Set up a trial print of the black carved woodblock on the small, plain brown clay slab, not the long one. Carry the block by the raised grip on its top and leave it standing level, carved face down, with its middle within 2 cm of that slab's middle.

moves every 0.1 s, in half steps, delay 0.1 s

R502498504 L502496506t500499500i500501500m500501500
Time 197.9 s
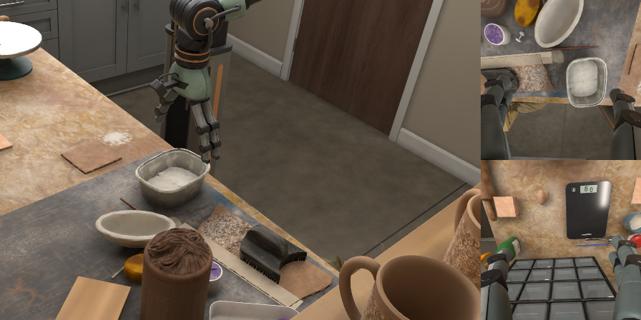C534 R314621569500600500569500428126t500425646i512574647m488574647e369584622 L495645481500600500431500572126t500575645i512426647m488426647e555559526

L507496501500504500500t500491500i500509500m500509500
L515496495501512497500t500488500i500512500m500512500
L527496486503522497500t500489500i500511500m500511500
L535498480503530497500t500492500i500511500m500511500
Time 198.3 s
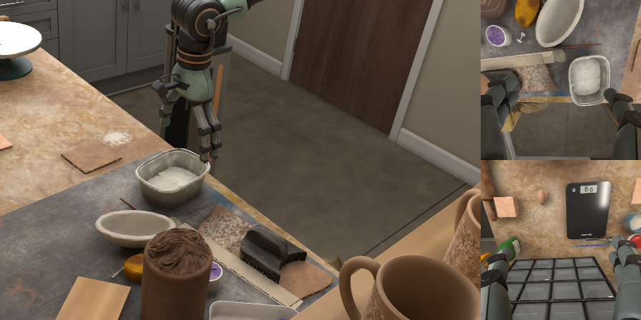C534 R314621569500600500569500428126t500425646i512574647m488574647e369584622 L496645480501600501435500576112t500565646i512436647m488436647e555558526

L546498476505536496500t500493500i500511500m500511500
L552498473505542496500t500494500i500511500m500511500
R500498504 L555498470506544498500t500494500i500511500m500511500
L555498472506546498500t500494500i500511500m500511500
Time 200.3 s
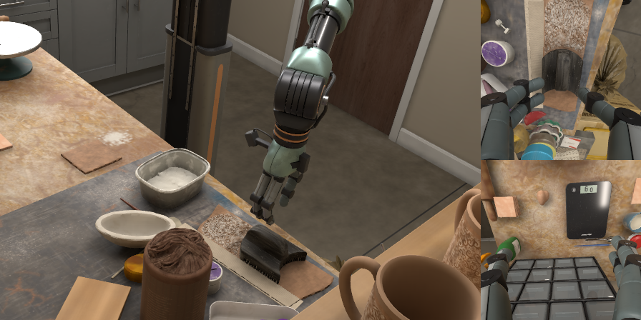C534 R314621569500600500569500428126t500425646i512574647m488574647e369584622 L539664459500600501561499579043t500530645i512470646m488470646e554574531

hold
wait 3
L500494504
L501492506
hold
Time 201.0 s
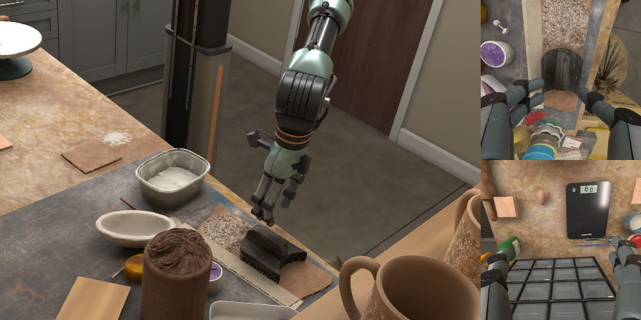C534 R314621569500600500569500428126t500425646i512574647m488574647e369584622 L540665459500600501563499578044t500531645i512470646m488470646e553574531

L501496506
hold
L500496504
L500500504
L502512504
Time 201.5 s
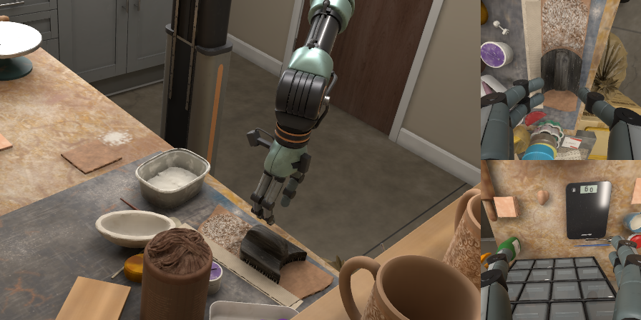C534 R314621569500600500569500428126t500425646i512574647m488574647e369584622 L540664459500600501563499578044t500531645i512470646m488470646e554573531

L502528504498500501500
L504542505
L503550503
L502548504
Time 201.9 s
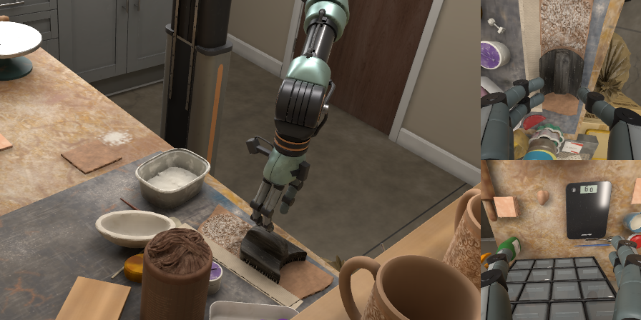C534 R314621569500600500569500428126t500425646i512574647m488574647e369584622 L540670459500600500563500578044t500531645i512470646m488470646e551579532

L500544504
L500536504
L500528504t500495500i500505500m500505500
L500522504
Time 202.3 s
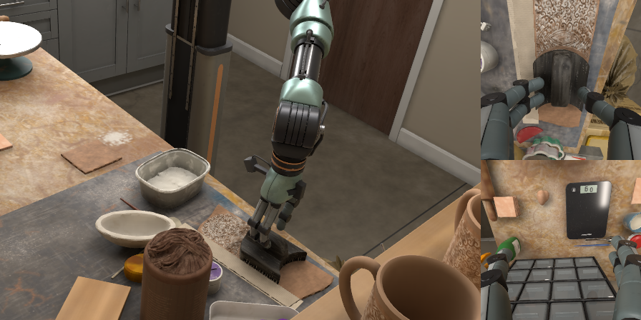C534 R314621569500600500569500428126t500425646i512574647m488574647e369584622 L541679459499600500563500578044t500531645i512470646m488470646e544587532

L502514504t500495500
Lt500495500i500504500m500504500
L499498503t500495500i500504500m500504500
Lt500495500i500504500m500504500
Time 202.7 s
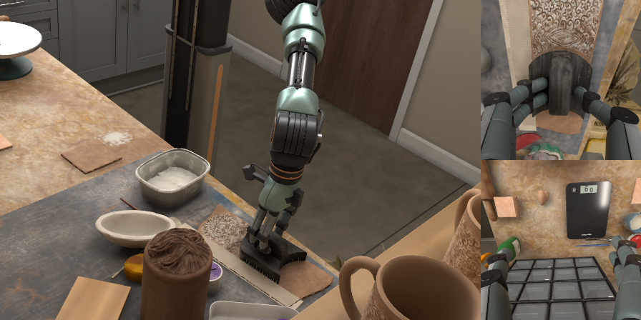C534 R314621569500600500569500428126t500425646i512574647m488574647e369584622 L541683459500600500563500578033t500525645i512475646m488475646e541590531

Lt500495500i500504500m500504500
Lt500495500i500504500m500504500
Lt500501500i500504500m500504500
Lt500491497i500507498m500507498
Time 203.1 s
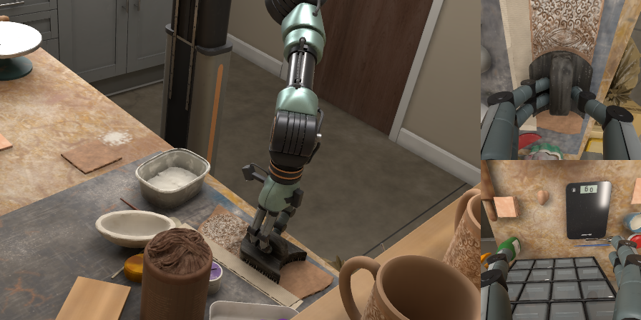C534 R314621569500600500569500428126t500425646i512574647m488574647e369584622 L540683459500600500563500578024t500520646i512479647m488479647e541590531

Lt500478490i500516494m500516494
Lt500467481i500523489m500524489
Lt500468481i500524489m500524489
Lt500468482i500525489m500525489
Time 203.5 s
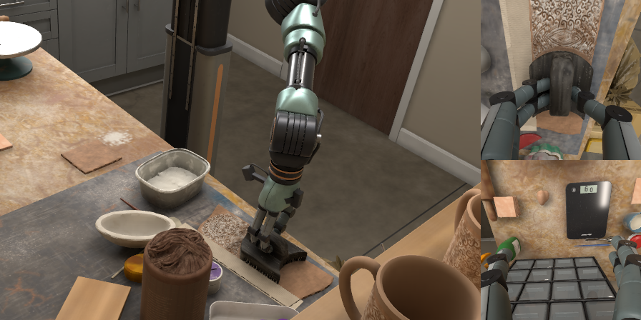C534 R314621569500600500569500428126t500425646i512574647m488574647e369584622 L540683459500600500563500578020t500518645i512481646m488481646e541590531

L502488504
L501480502
L501468502
L500458504
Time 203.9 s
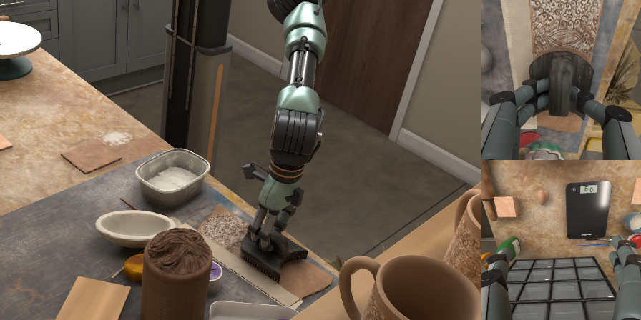C534 R314621569500600500569500428126t500425646i512574647m488574647e369584622 L540682459500600500563500578019t500517644i512481646m488481646e542589532

L502448504
L500446504
L500454504
L500466504
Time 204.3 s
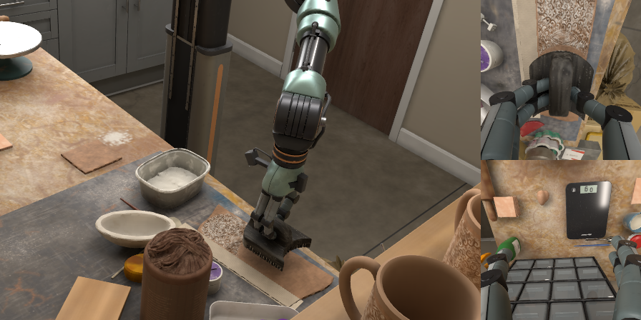C534 R314621569500600500569500428126t500425646i512574647m488574647e369584622 L541673459500600500563500578019t500517644i512481646m488481646e549582532

L500480504
hold
hold
L495482509
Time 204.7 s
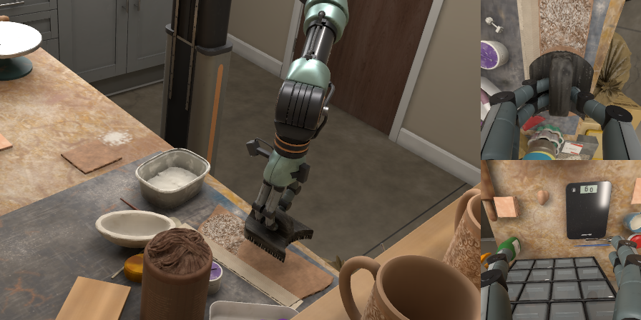C534 R314621569500600500569500428126t500425646i512574647m488574647e369584622 L540669459500600500563500578019t500517644i512481646m488481646e552578532

L485468515
L468460527
L448464542
L426476556
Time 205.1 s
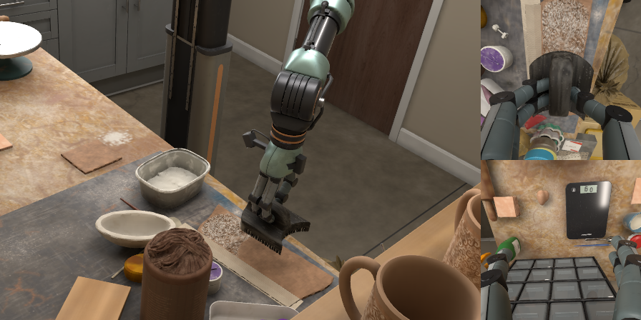C534 R314621569500600500569500428126t500425646i512574647m488574647e369584622 L537665461500600500563500578019t500517644i512481646m488481646e555571531

L409488567
L405494572
L404494574
L404494574
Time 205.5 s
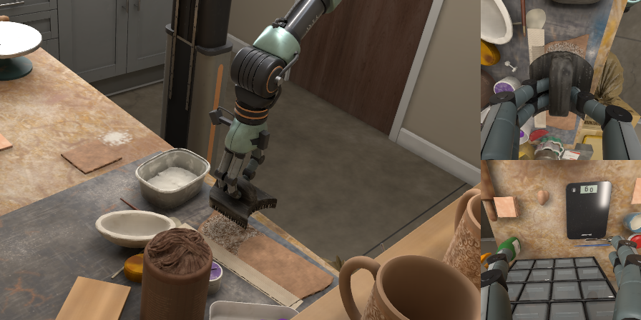C534 R314621569500600500569500428126t500425646i512574647m488574647e369584622 L520663473500600500563500578019t500517644i512481646m488481646e557560529

L405496574
L404496574499500503500
L403496572
L401496573
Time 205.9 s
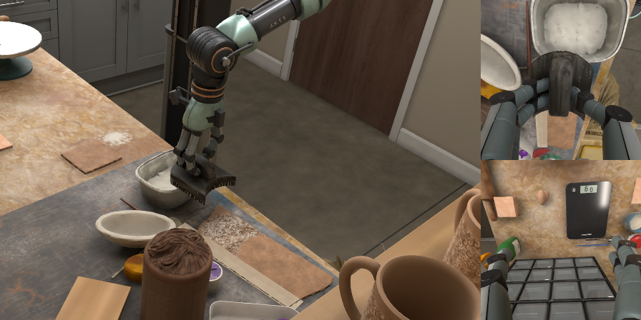C534 R314621569500600500569500428126t500425646i512574647m488574647e369584622 L501663488500600500563501578019t500517644i512481646m488481646e558572534

L401496573498500501500
L402494571
L404494570498500501500
L403496572
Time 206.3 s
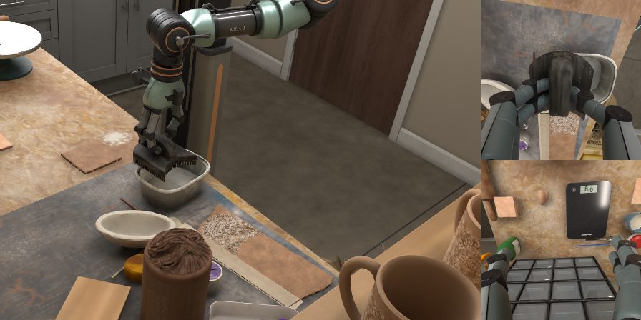C534 R314621569500600500569500428126t500425646i512574647m488574647e369584622 L483663500499600499563502578019t500517644i512481646m488481646e548598546

L405498572
L403498572
L408498570
L418512562498500501500
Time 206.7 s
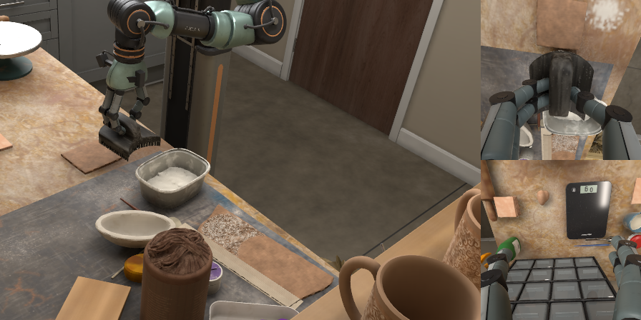C534 R314621569500600500569500428126t500425646i512574647m488574647e369584622 L460663516499600498563502578019t500517644i512481646m488481646e524619564

L428528555
L447544543t500469483m500526488
L464550528
L479554518
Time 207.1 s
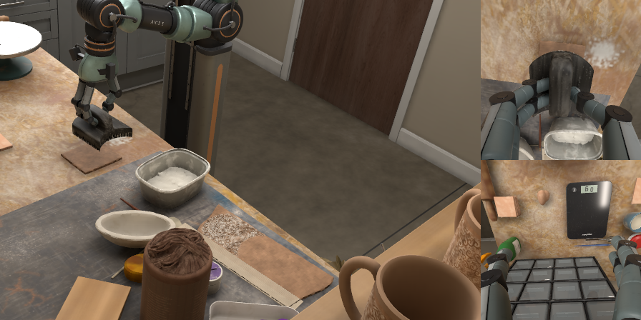C534 R314621569500600500569500428126t500425646i512574647m488574647e369584622 L446667526499600498563503578019t500517644i512481646m488481646e504625582

L490550511
L496542506
L499534503
L501524502
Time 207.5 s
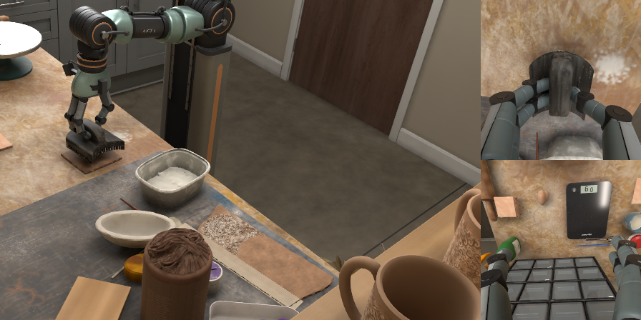C534 R314621569500600500569500428126t500425646i512574647m488574647e369584622 L442679529499600498563503578019t500517644i512481646m488481646e500625586

L503516501t500476489i500520492m500520492
L503506501t500492497i500507498m500507498
L503500501t500501500i500499500m500499500
Lt500502500i500498500m500498500
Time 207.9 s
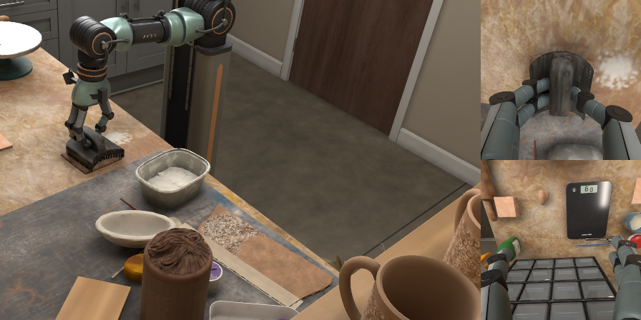C534 R314621569500600500569500428126t500425646i512574647m488574647e369584622 L442683529499600498563503578020t500518645i512481646m488481646e500625586

Lt500502500i500497500m500497500
Lt500503500i500496500m500496500
Lt500507500i500495500m500495500
Li500496500m500496500
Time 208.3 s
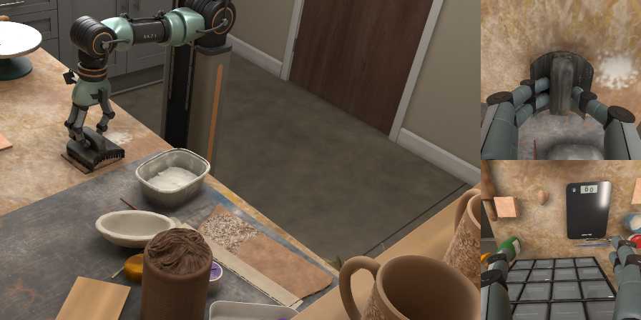C534 R314621569500600500569500428126t500425646i512574647m488574647e369584622 L442683529498600497563503578027t500521645i512478646m488477646e500625586

hold
hold
Li500499500m500499500
hold
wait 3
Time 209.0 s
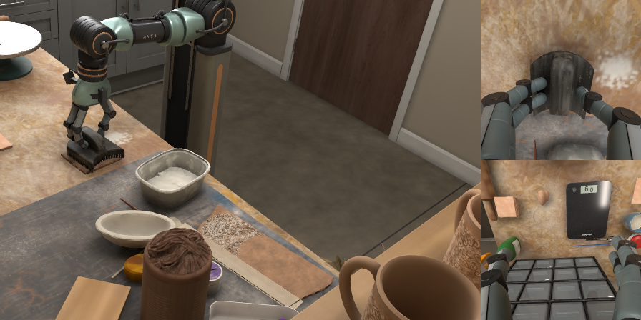C534 R314621569500600500569500428126t500425646i512574647m488574647e369584622 L442683529498600497563503578038t500528645i512473646m488473646e500625586

L502500499
hold
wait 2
L501486502t500509500i500491500m500491500
L501470502t500516500i500484500m500484500
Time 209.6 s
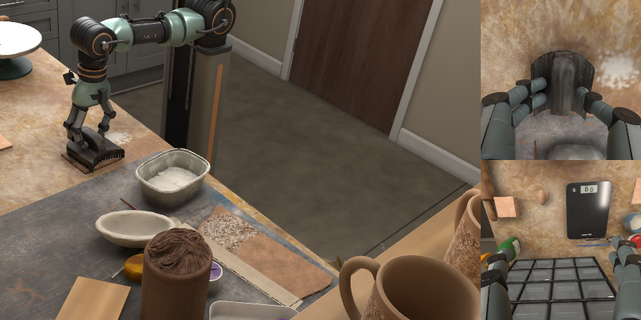C534 R314621569500600500569500428126t500425646i512574647m488574647e369584622 L442683529498600497563503578038t500528645i512473646m488473646e500625586

L501450502
L503438501t500509500
L503434501
L501434502
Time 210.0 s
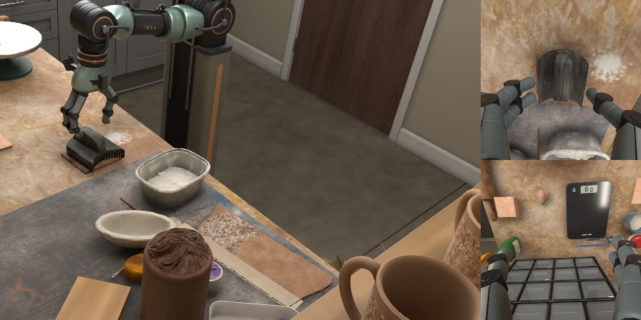C534 R314621569500600500569500428126t500425646i512574647m488574647e369584622 L442673529498600497563503578068t500543645i512458646m488458647e500625586

L501444502
L501456502
L503474501
hold
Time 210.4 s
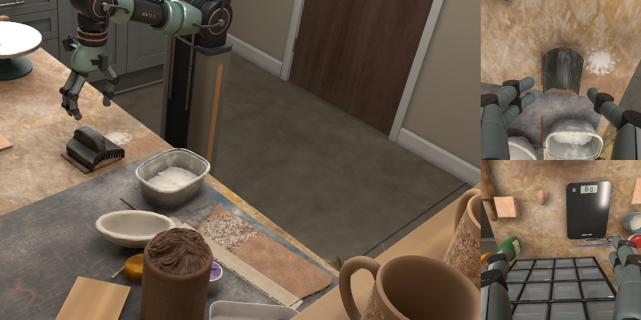C534 R314621569500600500569500428126t500425646i512574647m488574647e369584622 L442664529498600497563503578069t500544645i512458646m488457646e498625585

hold
L501498502
hold
hold
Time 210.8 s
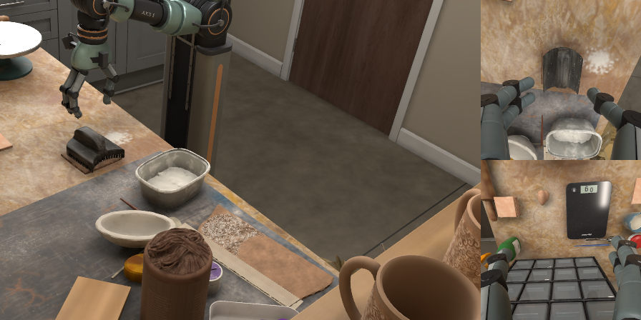C534 R314621569500600500569500428126t500425646i512574647m488574647e369584622 L442662529498600497563503578069t500544645i512458646m488457646e498625584

hold
hold
hold
hold
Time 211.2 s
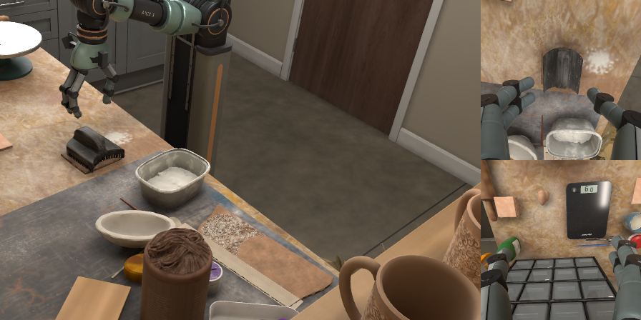C534 R314621569500600500569500428126t500425646i512574647m488574647e369584622 L442662529498600497563503578069t500544645i512458646m488457646e498625584

done
